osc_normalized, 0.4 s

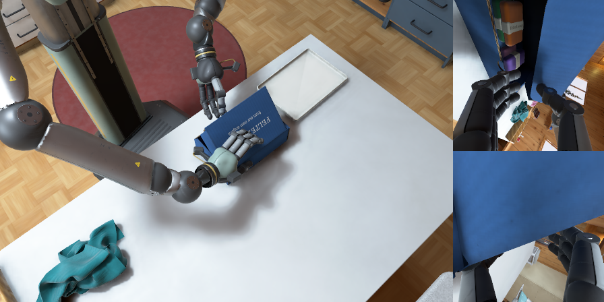R 659 -49 919, 15 89 -42, -16 44 88, 69, tips 0 -45 145, 23 42 147, 0 42 146, -23 43 146. L 520 -6 944, 68 -54 -50, 52 -13 84, 26, tips 0 23 145, 23 -22 147, 0 -22 146, -23 -22 146. Base. Camera 941 -458 1841, -32 36 -88, 79 61 -4

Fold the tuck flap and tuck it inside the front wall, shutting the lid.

[-0.032, 0.015, -0.014, -0.041, -0.247, 0.139, -0.11, 0.000, 0.000, 0.000, 0.000, 0.000, 0.000, 0.000, 0.000, 0.000, 0.000, 0.000, 0.000, -0.043, 0.004, -0.080, 0.152, 0.318, 0.111, 0.56, 0.000, 0.013, 0.000, 0.000, 0.000, 0.000, 0.000, 0.000, 0.000, 0.000, 0.000, 0.000, 0.000, 0.000, 0.000]
